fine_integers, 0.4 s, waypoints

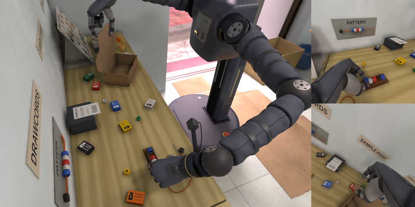R 588 86 300, 0 0 -100, 100 0 0, 21, tips 15 22 124, 15 72 125, 6 44 75, -10 40 66, -21 39 59. L 513 526 46, 4 -57 -82, -100 -6 0, 5, tips 16 -31 124, 16 -58 125, 7 -45 63, -10 -43 56, -22 -42 51. Base. Camera 625 849 628, -23 -70 -68, -95 30 1
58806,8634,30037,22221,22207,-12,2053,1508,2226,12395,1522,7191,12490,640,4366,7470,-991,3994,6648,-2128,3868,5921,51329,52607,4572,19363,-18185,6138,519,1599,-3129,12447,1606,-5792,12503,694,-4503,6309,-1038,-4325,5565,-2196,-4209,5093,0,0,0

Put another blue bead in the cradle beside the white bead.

58812,8639,30031,22219,22207,-11,2075,1520,2204,12398,1514,7202,12489,637,4367,7480,-1012,3992,6593,-2102,3867,5904,51393,52521,3311,19354,-18188,6134,0,1599,-4229,12147,1706,-4892,12203,690,-4511,6310,-1058,-4358,5534,-2155,-4209,5106,3,0,1
